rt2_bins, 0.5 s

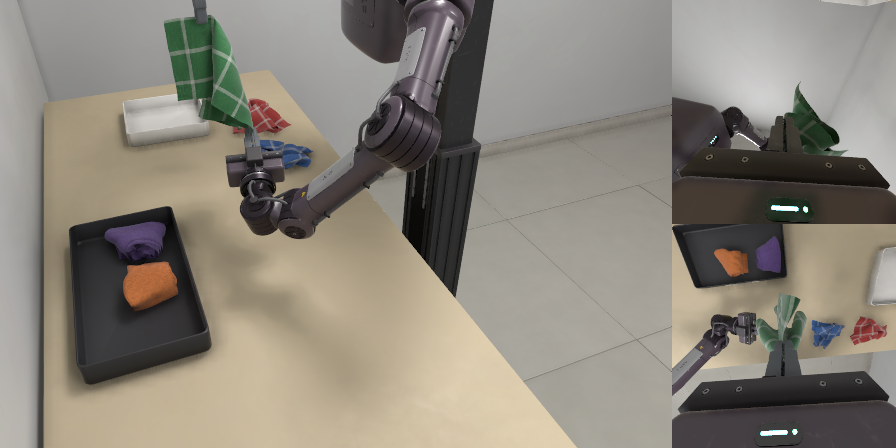R 449 -10 470, 0 -1 -100, -2 -100 1, 2. L 388 39 234, -18 -94 30, 98 -19 -1, 2. Base. Camera 620 1109 803, -30 -75 -60, -93 37 0

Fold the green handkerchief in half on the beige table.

0 124 107 126 121 129 115 248 137 148 153 191 120 131 248 128 128 128
